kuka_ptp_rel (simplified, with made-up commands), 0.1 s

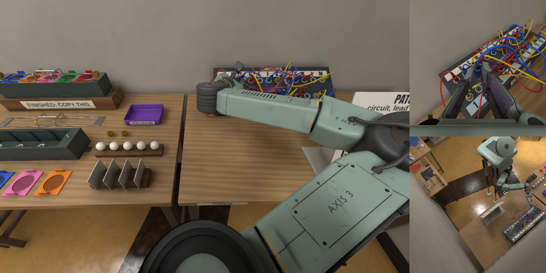R joints 70 109 -86 127 -150 88 119, 801 -155 1018, 82 -52 -23, -57 -74 -34, 15. Torso joints 583. Base. Head -2 47. Camera 235 -3 1312, 68 -2 -73, -3 -100 0

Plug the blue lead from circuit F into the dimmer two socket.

PTP_REL {A1 -0.50, A2 -0.68, A3 -0.87, A4 -0.63, A5 -0.93, A6 -0.44, A7 0.36}
GRIP(0.5)
